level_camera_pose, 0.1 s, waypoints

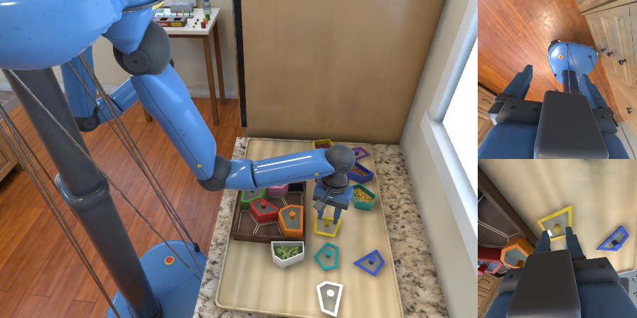R 215 822 648, 0 100 0, 91 0 -42, 33. L -297 795 1147, 0 100 0, 61 0 -79, 94. Base. Camera 882, -4 67 74, 100 5 0
R554705412500600500591500458033 L426699537500600500561500421094 B500500500

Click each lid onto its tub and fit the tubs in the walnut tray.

R554709412500600500591500458033 B500501500
